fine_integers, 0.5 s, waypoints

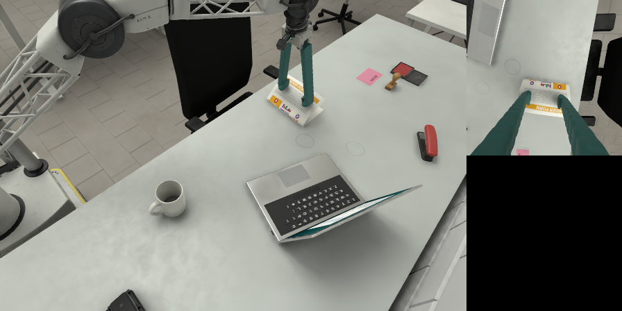R 525 1101 842, 2 29 -96, -100 7 0, 99. Camera 943 306 1535, -41 45 -79, 70 71 4
52526,110123,84242,-19813,21322,2975,9947

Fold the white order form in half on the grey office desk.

52660,111821,82110,-19691,21189,3172,9947
